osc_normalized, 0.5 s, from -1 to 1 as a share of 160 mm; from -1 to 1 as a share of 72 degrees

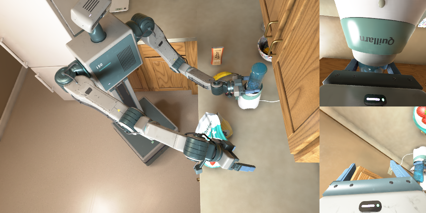R 891 43 1384, 51 57 -65, -86 23 -46, 104. L 668 506 1109, 70 70 14, -71 71 0, 72. Camera 950 -231 2242, -44 21 -87, 66 74 -15

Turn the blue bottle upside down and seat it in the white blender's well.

[0.000, 0.000, 0.000, 0.000, 0.000, 0.000, -0.89, -0.001, 0.000, -0.037, 0.000, 0.000, 0.000, -0.13]
